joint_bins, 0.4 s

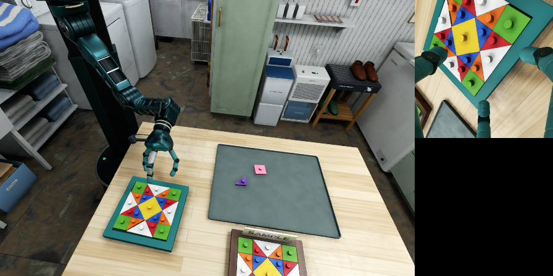R joints -31 38 75 -66 -73 -121, 664 144 96, 49 -32 -81, -68 44 -59, 99, tips 0 -58 153, 50 29 153, -50 29 153. Torso joints 603. Base. Camera 1114 134 732, -62 29 -73, 38 92 4

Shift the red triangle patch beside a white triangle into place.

136 146 126 153 105 110 172 128 128 128 128 128 128 128 128 128 128 128 128 128
